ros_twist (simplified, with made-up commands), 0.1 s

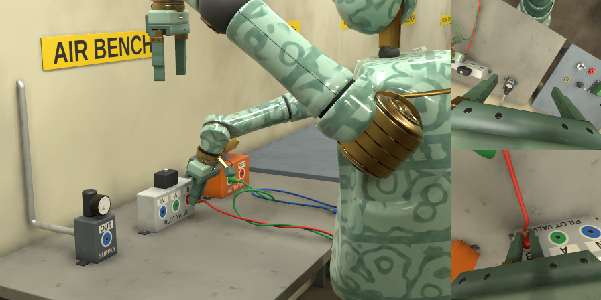R 576 -406 914, 34 -10 -94, 22 98 -2, 14. L 482 -3 1303, 0 0 -100, 0 100 0, 110. Base. Camera 8 1237 1434, 27 -94 -22, -96 -28 -1

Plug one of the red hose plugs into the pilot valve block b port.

right_twist: {linear: {x: 0.000, y: 0.000, z: 0.000}, angular: {x: 0.00, y: 0.00, z: 0.00}}
right_gripper: {position: 0.000}
left_twist: {linear: {x: 0.000, y: 0.000, z: 0.000}, angular: {x: 0.00, y: 0.00, z: 0.00}}
left_gripper: {position: 0.110}
cmd_vel: {linear: {x: 0.000, y: 0.000}, angular: {z: 0.00}}
